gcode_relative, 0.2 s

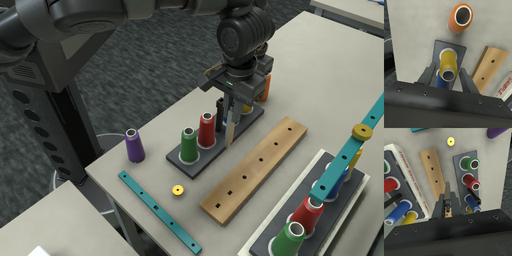R 609 -175 229, 0 0 -100, -90 44 0, 13. L 621 70 116, 0 0 -100, 90 -44 0, 56. Base. Camera 657 -658 715, -19 64 -75, 96 28 0

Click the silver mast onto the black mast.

T1 G91 G1 X-1.1 Y3.7 Z5.4 A0.0 B0.0 C0.0 S0.0
T2 G91 G1 X0.2 Y0.1 Z22.7
